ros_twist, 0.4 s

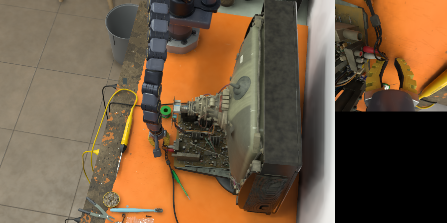R 485 17 19, -3 16 -99, 13 -98 -16, 17. Camera 1390 167 1752, -51 -7 -86, -18 98 2

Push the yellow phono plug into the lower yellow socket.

twist: {linear: {x: -0.024, y: -0.003, z: -0.003}, angular: {x: -0.18, y: 0.10, z: 0.07}}
gripper: {position: 0.015}
